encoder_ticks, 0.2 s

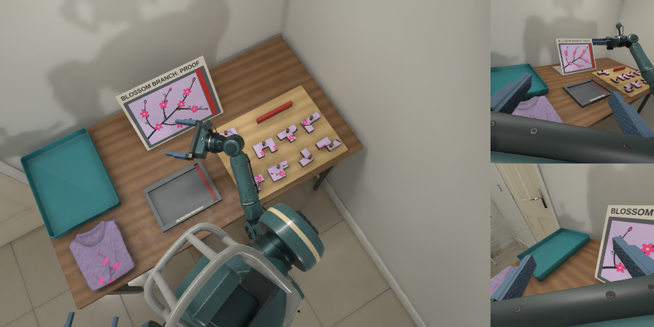R joints 15 -5 19 113 53 -71 134, 551 -185 275, 80 58 -15, 59 -81 -4, 110. L joints -32 14 60 131 -59 84 -67, 261 326 297, 67 -74 -8, -74 -66 -11, 110. Torso joints 428. Base. Camera 37 -42 1349, 25 -23 -94, -67 -74 0
2218,1989,2259,3332,2649,1238,3571,110,1683,2205,2734,3535,1377,3006,1280,110,428,0,0,2048

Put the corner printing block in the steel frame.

2227,1989,2259,3340,2642,1228,3584,110,1683,2215,2744,3544,1386,3001,1298,110,410,0,0,2048
